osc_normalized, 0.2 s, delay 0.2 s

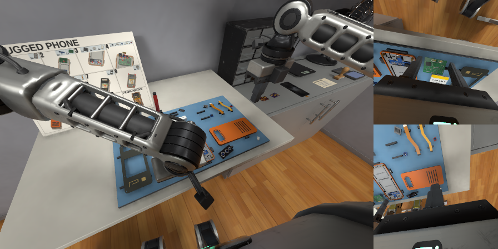R 407 -329 141, 0 0 -100, 16 -99 0, 0. L 282 -35 30, 25 5 -97, -10 99 2, 65. Base. Head -15 47. Camera 117 -21 405, 65 -17 -74, -26 -97 0

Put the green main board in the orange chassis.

[0.000, 0.000, 0.000, 0.000, 0.000, 0.000, 1.00, 0.002, -0.002, -0.005, 0.000, 0.000, 0.000, -0.19, 0.000, 0.000, 0.000, 0.000, 0.000]
